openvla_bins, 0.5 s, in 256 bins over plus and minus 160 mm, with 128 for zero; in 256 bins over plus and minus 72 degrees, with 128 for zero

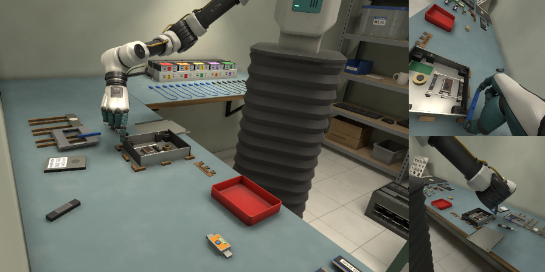R -248 -11 883, -8 92 38, 23 39 -89, 45, tips 15 6 124, 15 88 125, 6 45 63, -10 43 56, -22 42 51. Base. Camera 1226, 9 -91 -40

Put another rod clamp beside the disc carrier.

59 104 166 122 192 155 79 128 128 128 128 128 128 128 128 128 128 128 128 128 128 128 128 128 128
